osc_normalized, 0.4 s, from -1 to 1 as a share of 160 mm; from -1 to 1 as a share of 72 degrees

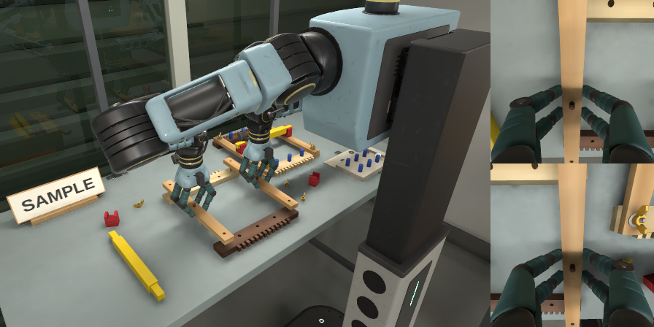R 320 62 55, 0 0 -100, -3 -100 0, 21, tips 19 -18 130, 19 19 130, -19 19 130, -19 -18 130. L 329 281 55, 0 0 -100, -4 -100 0, 21, tips 19 18 130, 19 -19 130, -19 -19 130, -19 18 130. Base. Camera -344 686 641, 65 -56 -50, -65 -76 1

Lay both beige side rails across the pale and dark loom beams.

[-0.004, 0.000, -0.107, 0.000, 0.000, 0.000, 0.89, 0.000, 0.000, 0.000, 0.000, 0.000, 0.000, 0.000, 0.000, 0.000, 0.000, 0.000, 0.000, -0.005, 0.004, -0.104, 0.000, 0.000, 0.000, 0.89, 0.000, 0.000, 0.000, 0.000, 0.000, 0.000, 0.000, 0.000, 0.000, 0.000, 0.000, 0.000, 0.000, 0.000, 0.000]
